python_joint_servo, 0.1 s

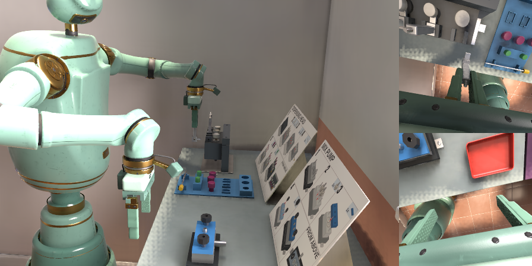R joints 37 85 -41 116 112 -100 60, 367 -436 955, 0 0 -100, 0 -100 0, 110. L joints 68 65 -64 116 118 -116 86, 416 321 977, 0 0 -100, 0 -100 0, 13. Torso joints 351. Base. Camera 562 -1246 1404, -8 96 -28, 100 9 2
right.servo_j([0.648, 1.475, -0.709, 2.019, 1.963, -1.752, 1.051])
right.gripper.move(0.110)
left.servo_j([1.181, 1.140, -1.121, 2.022, 2.060, -2.018, 1.498])
left.gripper.move(0.013)
torso.move(0.351)
base.move(0.000, 0.000, 0.000)

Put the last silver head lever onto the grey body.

right.servo_j([0.649, 1.474, -0.709, 2.017, 1.963, -1.754, 1.051])
left.servo_j([1.178, 1.149, -1.103, 1.935, 2.059, -2.018, 1.403])
left.gripper.move(0.000)
